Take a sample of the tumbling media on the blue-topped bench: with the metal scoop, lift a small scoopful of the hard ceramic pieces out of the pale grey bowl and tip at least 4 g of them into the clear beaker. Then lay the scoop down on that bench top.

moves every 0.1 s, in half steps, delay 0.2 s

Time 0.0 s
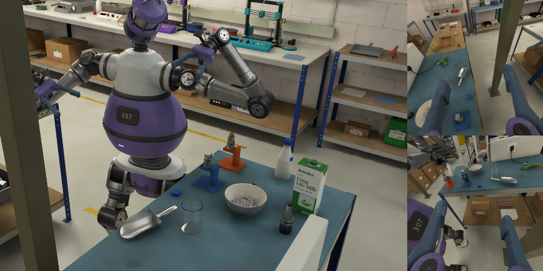C526 R378649609586541470453542422100e314683680 L487608601443543430419487558100e567648634

hold
R500494500 L500494500
R500480500e500480500 L500480500e502480501
R500464500e500464500 L500464500e500464500
R500456500e500458500 L500456500e500456500
R500460500e500460500 L500460500e500460500
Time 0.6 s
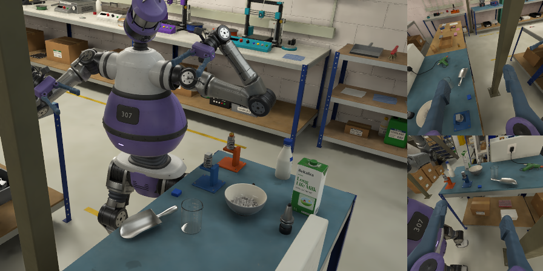C526 R378646608586541470454542422100e314681679 L487604601443543430419487558100e567646634

R500468500e500466503 L500470500e498470496
R500486500e499482504 L500486500
L500496500
hold
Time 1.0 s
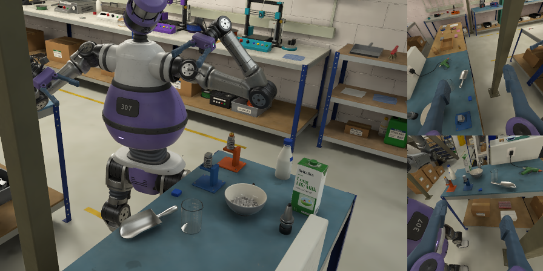C526 R378638609586541470453542422100e314673679 L487596601443543430419487558100e567637634

hold
hold
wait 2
L498500496502502501500
L497500491503504502500
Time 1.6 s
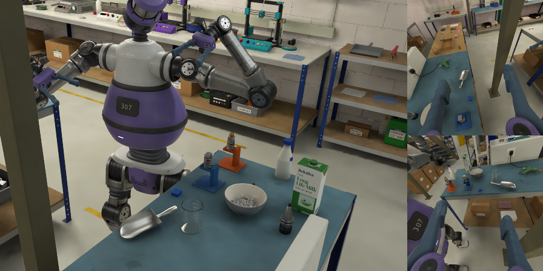C526 R378638609586541470453542422100e314672680 L487596601443543430419487558100e567637634

L498500486503506502500
L495502482505508503500e495508494
L493502478507508505500e492508490
L491502472508510506500e490510486
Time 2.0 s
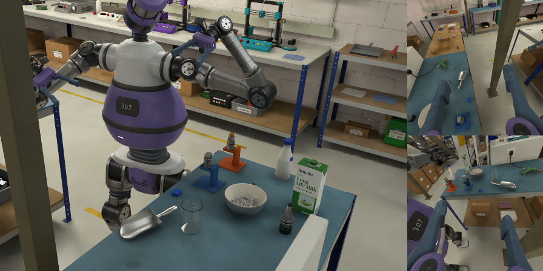C526 R378638609586541470453542422100e314672679 L487596599441543432421485560100e566638633

L490504466510512507500e490512486
L487506462510514507500e490512486
L485510455511514508500e489510485
L481512450511514508500e487514481
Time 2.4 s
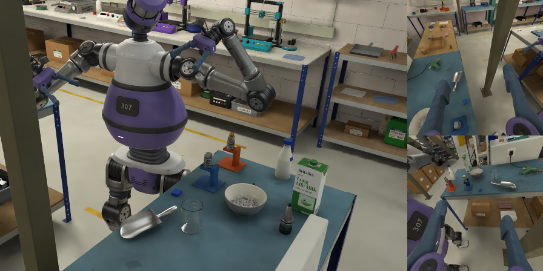C526 R378638609586541470453542422100e314672680 L485597593434545440427478564100e565640631

L480516445510516510500e483516479
L476522440510516510500e483516479
L473530435512514511500e480514476
L469534432513512509500e480514476
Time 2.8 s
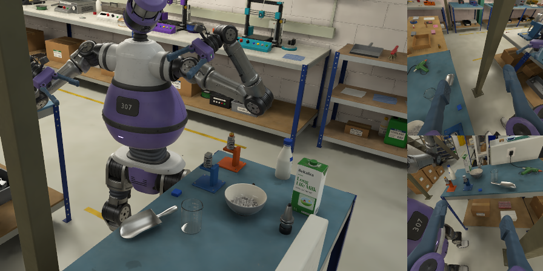C526 R378638609586541470453541422100e314672680 L481600582424545453437467570100e562642627

L464542429511512508500e478514475
L461550427510510507500e477512474
L459560425510508507500e473510472
L458566424509508504500e475508473
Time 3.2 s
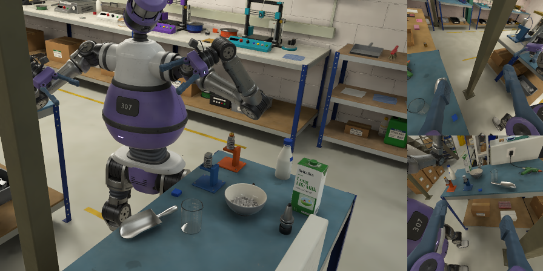C526 R378638609586541470453541422100e314672680 L474607567417544466447456573100e557645621

L457574426508506503500e473502472
L456582430507504500500e474504474
L457588436505504496500e472500473
L459592437503502495500e474496474
